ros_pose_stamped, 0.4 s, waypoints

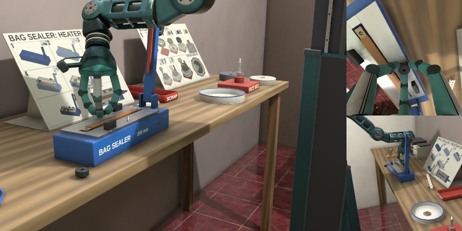R 420 -306 82, 0 -1 -100, -34 -94 1, 22, tips 0 -20 152, 17 10 152, -17 10 151. Base. Camera 676 640 326, -42 -87 -26, -90 44 0
pose: {position: {x: 0.4198, y: -0.3058, z: 0.0825}, orientation: {x: 0.985, y: -0.173, z: 0.000, w: 0.003}}
gripper: {position: 0.0221}
thumb: {thumb_x: 0.0000, thumb_y: -0.0196, thumb_z: 0.1516}
index: {index_x: 0.0166, index_y: 0.0096, index_z: 0.1521}
middle: {middle_x: -0.0167, middle_y: 0.0096, middle_z: 0.1511}
base: {forward: 0.0000, left: 0.0000, turn_left: 0.000}

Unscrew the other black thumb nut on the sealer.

pose: {position: {x: 0.4204, y: -0.3051, z: 0.0829}, orientation: {x: 0.988, y: -0.156, z: 0.001, w: 0.002}}
gripper: {position: 0.0249}
thumb: {thumb_x: 0.0000, thumb_y: -0.0207, thumb_z: 0.1517}
index: {index_x: 0.0177, index_y: 0.0101, index_z: 0.1521}
middle: {middle_x: -0.0181, middle_y: 0.0104, middle_z: 0.1513}
